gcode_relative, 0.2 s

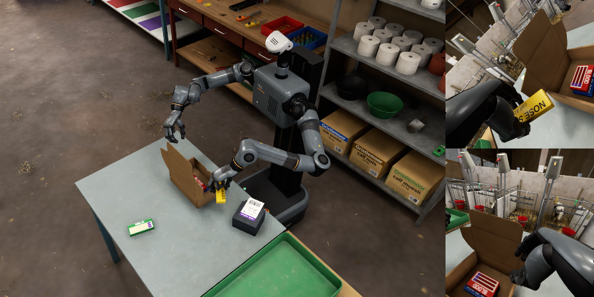R 644 -37 252, -2 49 -87, 99 15 6, 27, tips 17 24 123, 25 67 125, 6 68 124, -13 40 67. L 627 307 215, 12 8 -99, -92 38 -8, 36, tips 17 -22 123, 26 -73 124, 6 -75 124, -14 -43 57. Base. Camera 1178 1164 1450, -39 -60 -70, -83 55 0

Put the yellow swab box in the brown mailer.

T1 G91 G1 X23.9 Y-40.7 Z6.5 A11.5 B3.2 C-0.4 S26.3
T1 M100 (middle) 0.0 -0.9 0.1
T2 G91 G1 X-17.5 Y-47.1 Z-5.6 A1.3 B1.8 C8.5 S20.6
M100 (base) 0.0 0.0 -0.1
